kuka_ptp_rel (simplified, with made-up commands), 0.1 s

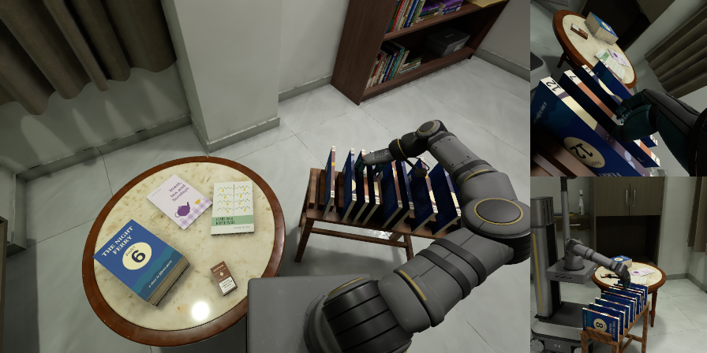R joints 71 73 64 71 -21 74 -98, 480 -181 598, 2 7 -100, 21 97 7, 6, tips 13 30 105, 21 48 106, 5 48 105. Torso joints 271. Base. Camera 14 154 1235, 60 -3 -80, -5 -100 0

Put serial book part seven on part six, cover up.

PTP_REL {A1 -0.14, A2 -1.74, A3 0.31, A4 0.41, A5 0.09, A6 0.42, A7 1.09}
GRIP(0.0)
